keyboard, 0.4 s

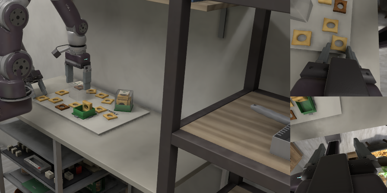R -237 547 1430, 0 100 0, 74 0 -67, 94. L -497 767 1820, 49 73 -47, -70 0 -72, 51. Base. Camera 796, 2 38 92, 100 -5 0

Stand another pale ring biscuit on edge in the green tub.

R> a1 L> d12 r35 s12 i5 e3 j2 x3
